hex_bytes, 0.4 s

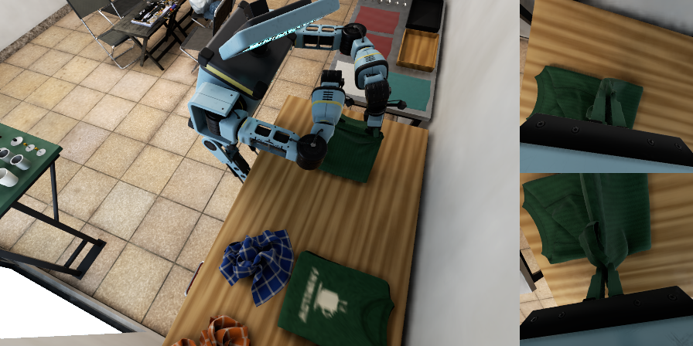R 247 874 772, 10 99 -4, -37 0 -93, 7. L 437 870 688, 29 95 -12, -38 0 -93, 6. Base. Camera 1852, -5 86 51, 100 5 0

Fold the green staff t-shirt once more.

800800800800800800F4E800800800800800800F4C80087F800
